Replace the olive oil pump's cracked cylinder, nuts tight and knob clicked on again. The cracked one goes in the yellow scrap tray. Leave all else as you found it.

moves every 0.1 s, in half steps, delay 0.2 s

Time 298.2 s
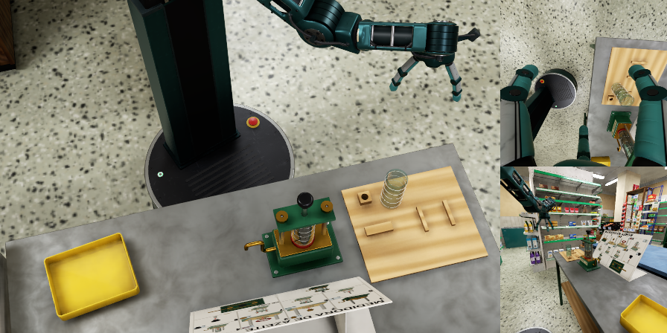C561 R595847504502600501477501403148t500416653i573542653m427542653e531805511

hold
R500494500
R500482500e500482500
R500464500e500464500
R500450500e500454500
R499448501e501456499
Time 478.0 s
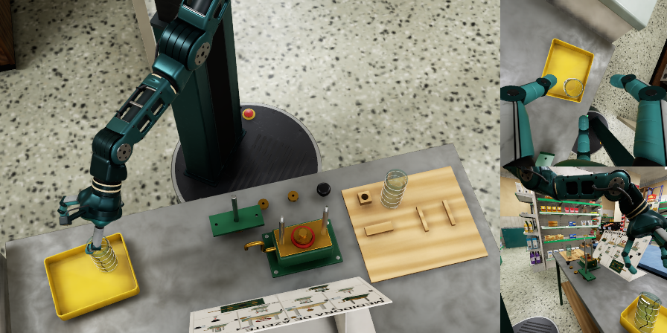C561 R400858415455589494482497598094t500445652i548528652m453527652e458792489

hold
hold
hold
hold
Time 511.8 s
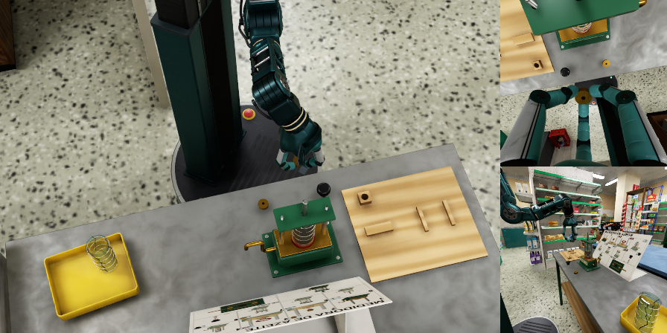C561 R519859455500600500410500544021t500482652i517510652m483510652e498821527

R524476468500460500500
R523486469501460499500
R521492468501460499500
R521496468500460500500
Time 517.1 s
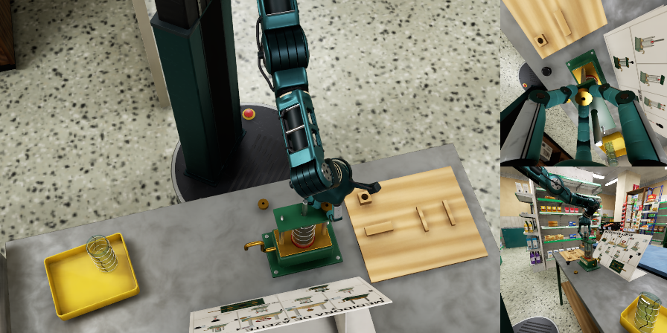C561 R533860426500600499432500427023t500480653i516509652m481511653e510785476

R500498500500604500500i490494495m512493494
R499498501500612500500t500510496i489494495m513492493
R499498501499614499500t500511495i487493493m515491492
R501498501499588499500t500506498i493496497m508495497
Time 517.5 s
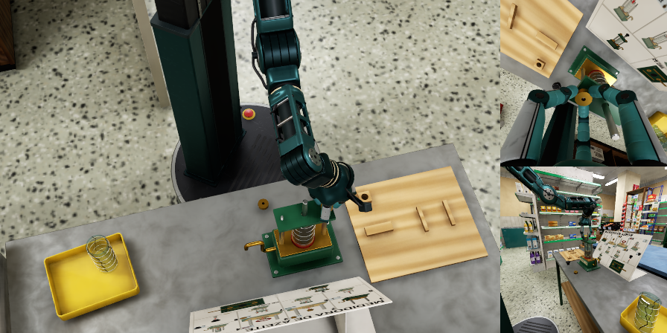C561 R533860426499600500401499489022t500481652i516509651m482510652e506802491

R501498501499544499500t500499500i500500499m500500501
R501498501500486500500i501500500m499501500
R501500501499432501500t500498500i501500500m498501500
R500500500499400501500i500500499
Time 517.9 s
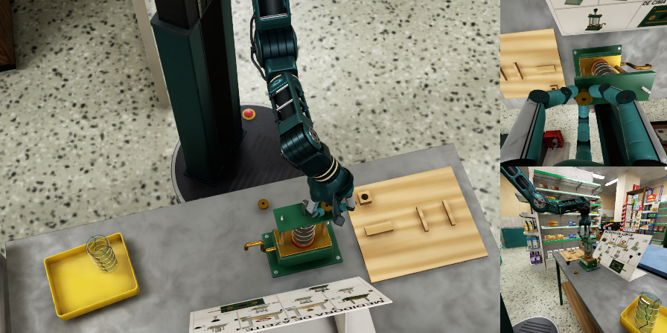C561 R533860426500600500407500538024t500480652i517510652m481511653e505807497

R500500500500388500500
R500500500503392500500
R500500500503402500500
R500498500500414500500t500499500i501501501m502499500
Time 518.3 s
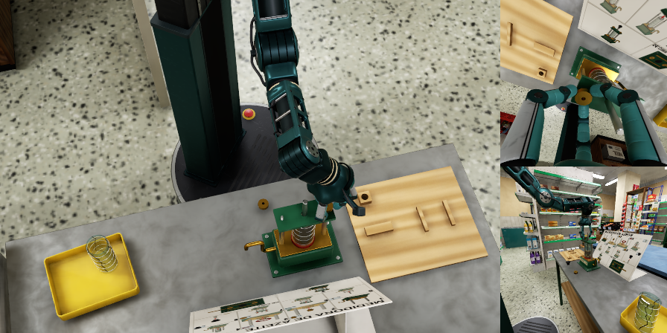C561 R533860426499600499402499478027t500479652i518510651m480512653e506799488

R501498501500442500500i499499502m504497500
hold
Rt500504499i497498499m505497498
Rt500510496i490494494m512493493
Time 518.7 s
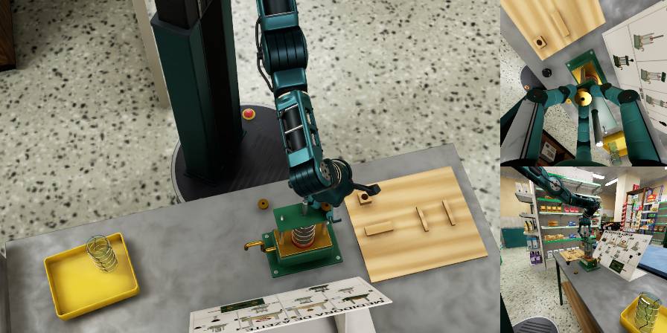C561 R533860426500600499432500427027t500478652i518511652m481511653e510784476

R500500500500526500500t500515494i483490490m518490489
R500500500500560500500t500511495i486492491m515491491
R501498501500584500500i487492492
R501498501500598500500
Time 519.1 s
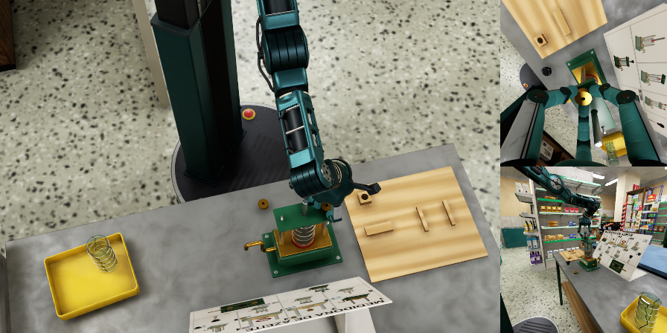C561 R533861426500600500429500430022t500481651i516509652m483510652e509786477

R501498501499610499500t500511495i486492492m516491491
R501498501499614499500t500512494i485491491m517490490
R501498501499604499500t500508496i489494494m512493493
R501498501500564500500t500502499i497498498m504498498
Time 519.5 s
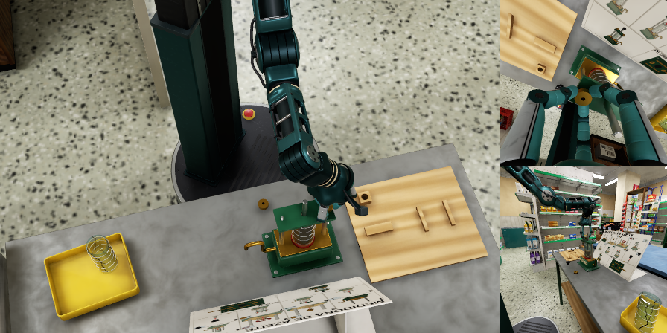C561 R533861426500600500400500502021t500481651i516509651m483510652e505804493

R504498501499512501500t500499500i501500500m499500500
R503498500499452501500t500498500i501500500m499501500
R501498501500408500500
R500500500500388500500
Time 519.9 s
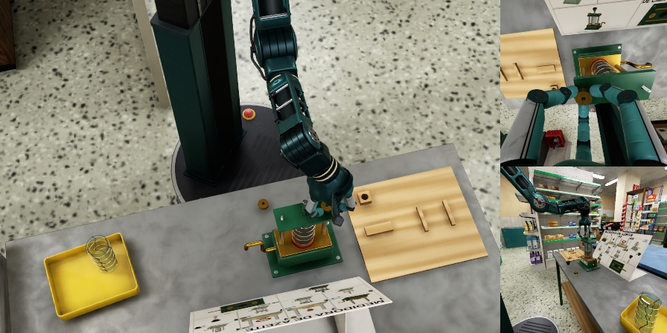C561 R533860426500600500407500537024t500481651i518510652m482510652e505807497

R500500500500388500500
R501500499500398500500
R501500499503408500500
R501498501503430500500t500502501i498499500m499500500
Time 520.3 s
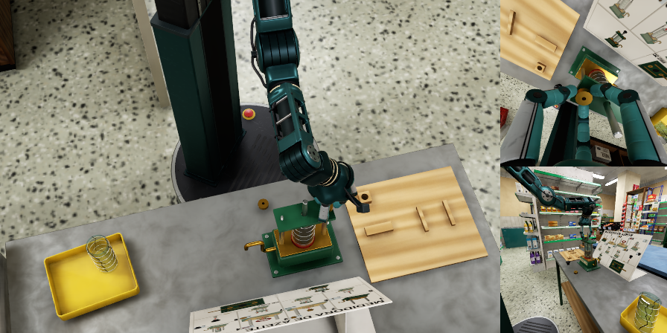C561 R533860426500600499409499458026t500479651i518511652m481511652e507794482

R500496503500464500500t500499501i499500500m502499500
Rt500504498i493496497m510494496
R499500501500498500500t500508496i489493494m515492493
R500500500500514500500t500504498i494496497m508495496
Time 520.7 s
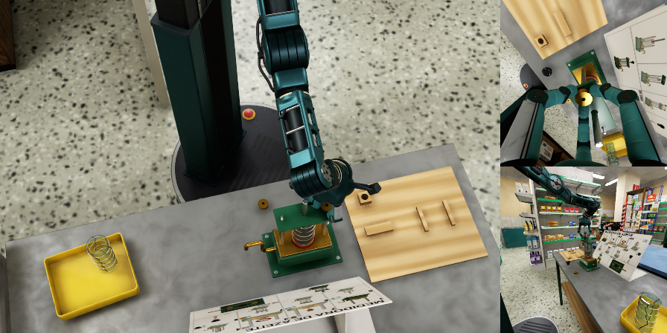C561 R534860426500600499433500425026t500479652i517510652m480511653e510785476

R501498499500548500500t500504498i492495496m509495495
R501498499500574500500t500506497i490494495m511494494
R500498500500592500500m512493494
R500498500500606500500
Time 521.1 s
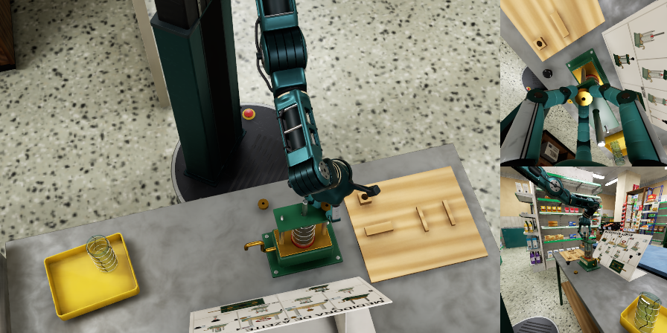C561 R533860426500600500419500442023t500480651i516509651m482510652e508792481

R500498500500614500500t500507497i488493494m514492493
R500498500499614499500
R501498501499580499500t500503499i495497498m506497498
Rt500499500i501500500m499500500
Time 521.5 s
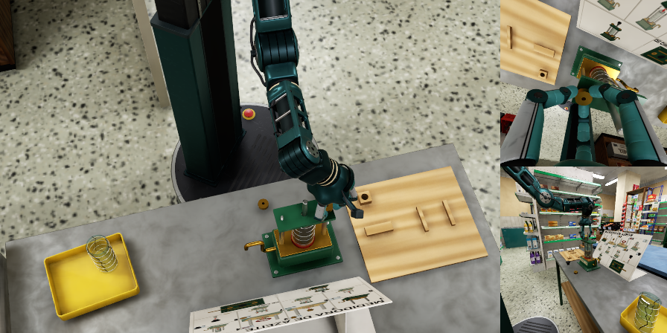C561 R533860426499600501400499504022t500481651i516509651m482510652e506803492

R501500501500474500500
R500500500499424501500
R500500500500394500500
R501500499500386500500
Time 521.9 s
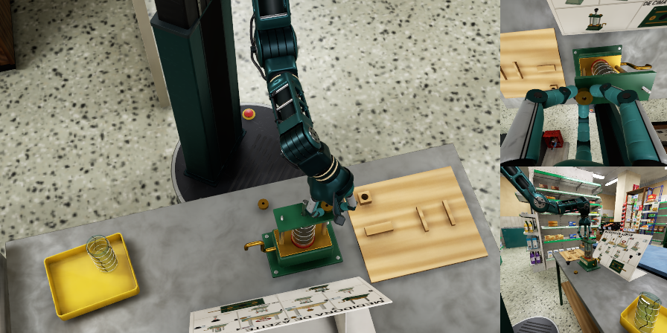C561 R533860426500600500405500531025t500480651i518510652m481511652e505807497

R501500501503394500500
R500500500501406501500
R500498500500418500500t500496501i502501501m499500500
R501498501501450499500t500502500i495497499m506496498
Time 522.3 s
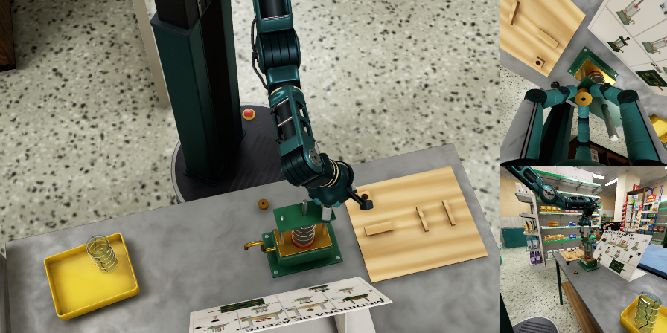C561 R533861426500600500414499449026t500479651i517510651m481511652e508791480

Rt500508497i488493494m513492493
R499498501500498500500t500514494i483490490m519489490
R500498500500504500500t500511495
R500498500499532501500t500508497i487493493m514492493
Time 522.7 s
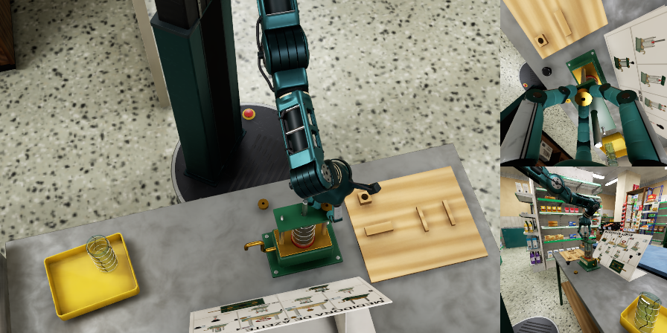C561 R533860426500600500433500426022t500481651i516509651m482510651e510784475

R500498500500566500500t500505498i490495495m511494494
R499498501500586500500
R499498501500600500500i490494495m513493494
R500498503500610500500t500508497i487493494m514492493
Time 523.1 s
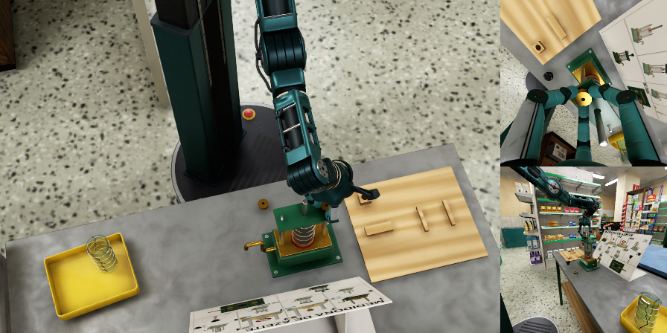C561 R533861426500600500418500443021t500481650i515509651m482510651e508791480

R500498503500616500500t500509496i485492492m516491492
R503498503499598499500t500510495i484491491m517490490
R503498503499556499500
hold
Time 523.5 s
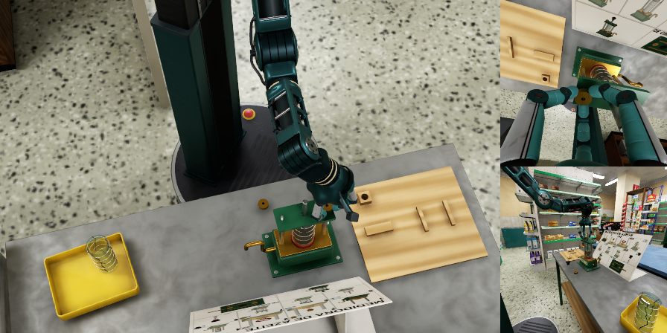C561 R533860426500600501403499525021t500482650i516509651m483510651e505807496

R503498503499502501500t500509496m517491491
hold
hold
R503498503500498500500t500505498i490495495m511494495
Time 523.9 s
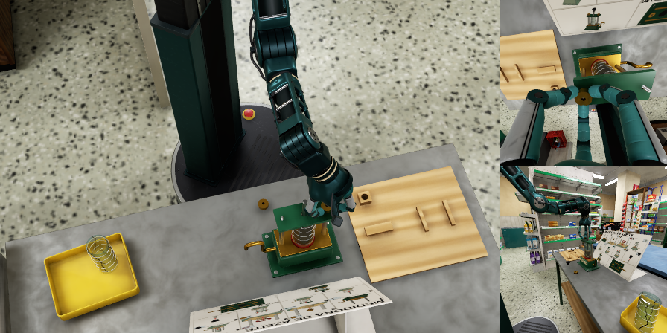C561 R533860426500600500408500540021t500482650i516509651m483510651e505808498

R502496504500488500500t500501499i498499499m502499499
R502498504501452501500t500499500i501500500m499500500
R503498503501412501500
R501498501500390500500
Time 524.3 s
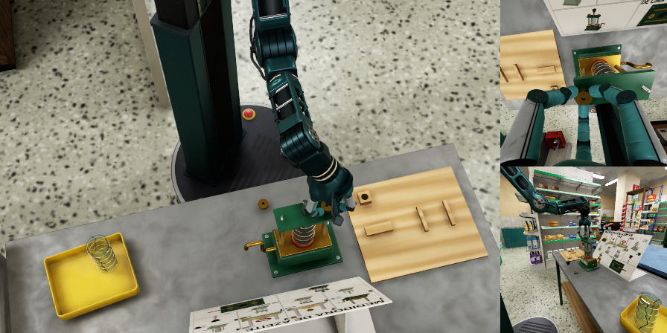C561 R533860426500600500407500537022t500481651i516510651m482510652e505808498

R500500500500386500500
R500500500500394500500
R501498499503402500500i498499499
R501498501503428500500t500496502i501501501m503498501
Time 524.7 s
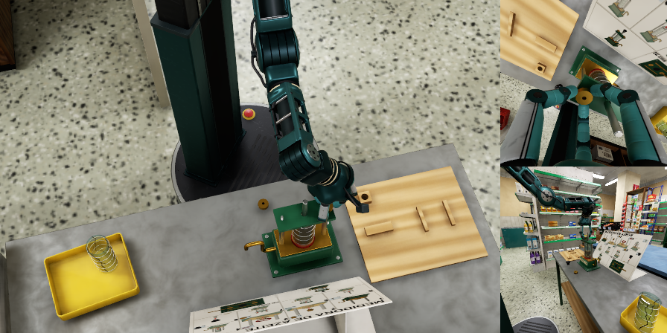C561 R533860426500600499409499459025t500480651i518511652m481511652e507794483

R500496503500466500500t500499501i498499500m502499500
Rt500506498i491495496m510494495
R500500500500500500500t500513494i484491491m517490490
R500500500500518500500t500512494i483490490m518490490
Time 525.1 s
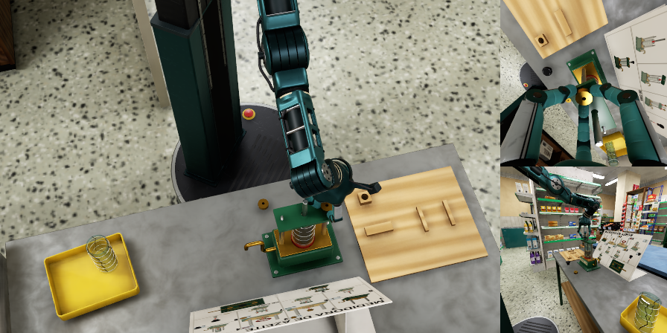C561 R533860426500600500433500425026t500478652i518510652m481511653e510785476

R501500499500554500500t500505497i488493494m511494494
R500498500500584500500t500505498i489494495
R500498500500600500500t500506498i488493494m512493494
R500500500500610500500t500508497i486492493m514492493
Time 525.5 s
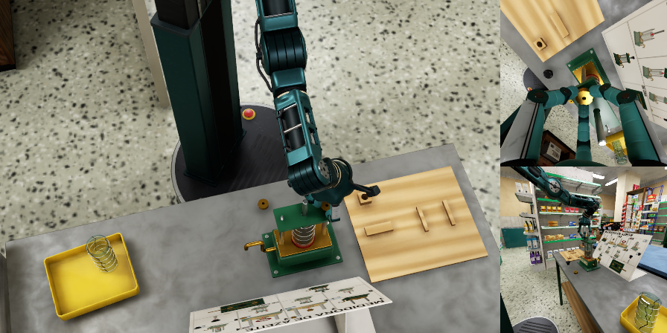C561 R533860426500600500417500444022t500481650i516509651m483510651e507794482

R500500500500614500500t500510496i484491491m515491492
R501498501499608499500t500508497i487493494m512493494
R501498501499568499500t500502499i496498498m504498498
R500500503500516500500t500499500i501500500m499500500
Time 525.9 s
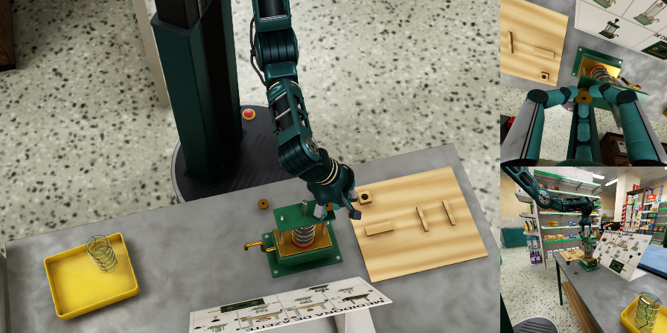C561 R533860426500600501402499520022t500482651i516509651m483510651e505806496

R500500503500456500500t500498500
R499500501500412500500t500499500
R500500500500392500500
R501500499500388500500
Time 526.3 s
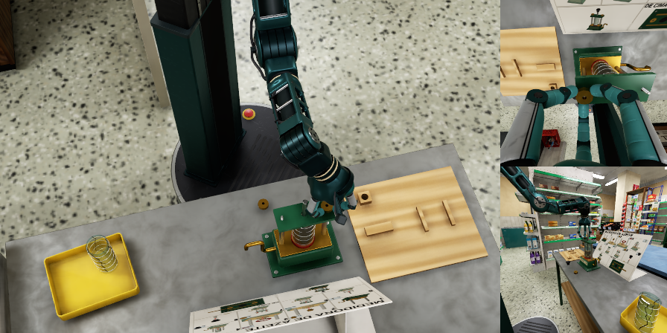C561 R533860426500600500402500518025t500480651i519511652m482511652e505804493

R503500500500394500500
R501498499500402500500
R500498500501428501500t500497501i500500501m499501500
R501498501503466500500t500503500i494497498m506496498
